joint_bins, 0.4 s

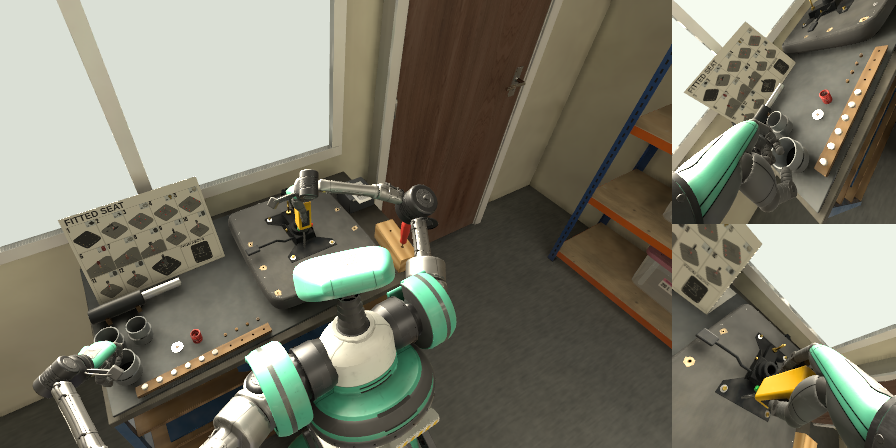R joints 131 34 -78 102 -104 104 -117, 546 -90 1034, -2 -15 -99, 100 -5 -1, 36, tips 16 21 124, 21 71 126, 5 71 126, -13 70 122, -28 86 110. L joints 85 120 -62 104 128 -67 -46, 390 520 906, 0 1 -100, -87 49 0, 10, tips 17 -29 106, 18 -65 107, 6 -43 74, -10 -40 66, -21 -39 59. Torso joints 112. Base. Camera -294 310 1914, 60 -38 -71, -52 -86 2

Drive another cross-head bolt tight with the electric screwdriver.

146 103 99 111 140 121 161 54 127 128 127 128 128 128 128 128 128 129 128 128 128 128 128 128 128 128 128 128 128 128 27 128 128 128 128 128 128 128 128 128 128 128 128 128 128 128 128 128 128 128
